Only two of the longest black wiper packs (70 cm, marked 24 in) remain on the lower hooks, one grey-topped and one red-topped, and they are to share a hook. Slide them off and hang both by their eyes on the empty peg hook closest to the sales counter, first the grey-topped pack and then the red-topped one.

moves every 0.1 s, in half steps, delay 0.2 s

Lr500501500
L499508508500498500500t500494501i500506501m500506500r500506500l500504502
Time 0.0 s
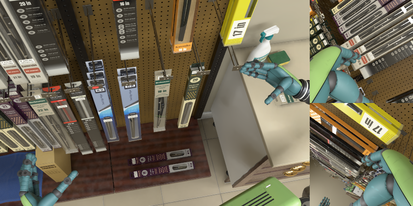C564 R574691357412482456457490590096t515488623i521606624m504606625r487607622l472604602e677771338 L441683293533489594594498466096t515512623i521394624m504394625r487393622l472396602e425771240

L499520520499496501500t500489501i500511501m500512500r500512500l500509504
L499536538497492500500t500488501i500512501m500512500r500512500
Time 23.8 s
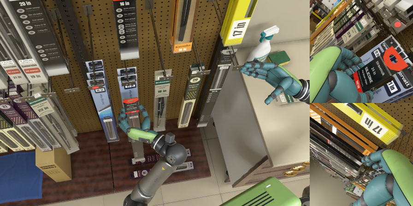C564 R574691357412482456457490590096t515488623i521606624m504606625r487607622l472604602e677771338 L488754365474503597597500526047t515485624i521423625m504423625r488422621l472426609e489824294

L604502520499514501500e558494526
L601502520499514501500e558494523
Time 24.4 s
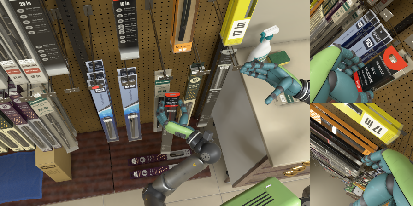C564 R574691357412482456457490590096t515488623i521606624m504606625r487607622l472604602e677771338 L524755372489504599599501511047t515485624i521423625m504423625r488422621l472426609e504819305

L601502520499512501500e515442556
L601502520497512500500e536452543
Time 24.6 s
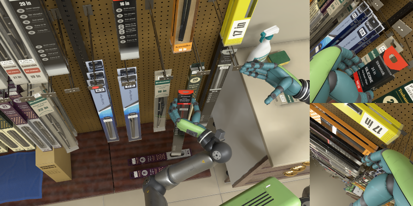C564 R574691357412482456457490590096t515488623i521606624m504606625r487607622l472604602e677771338 L536755374494504600600500506047t515485624i521423625m504423625r488422621l472426609e504813311

L602502522497514500500e553466530
L604500520499512499500e560470522
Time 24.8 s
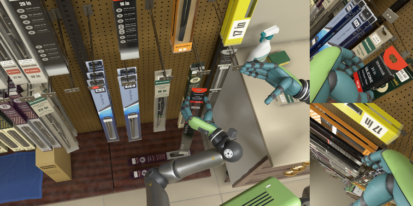C564 R574691357412482456457490590096t515488623i521606624m504606625r487607622l472604602e677771338 L547755376498504600600501502047t515485624i521423625m504423625r488422621l472426609e508807317

L598500520500510500500e561468518
L591500518500508500500e556468515
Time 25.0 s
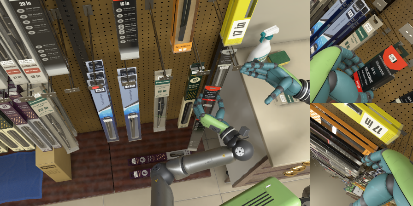C564 R574691357412482456457490590096t515488623i521606624m504606625r487607622l472604602e677771338 L559755379503505600600500497047t515484624i521423625m504423625r488422621l472426609e515804319

L571502514499508501500e543474512
L545500508e528482507
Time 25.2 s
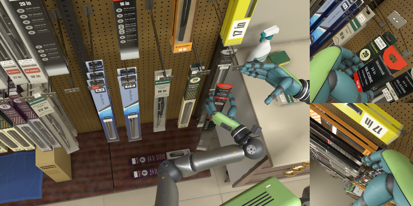C564 R574691357412482456457490590096t515488623i521606624m504606625r487607622l472604602e677771338 L569756381506505600600501494047t515484624i521423625m504423625r488422621l472426609e522800321

L521500503e514490504
L506498500e501496501
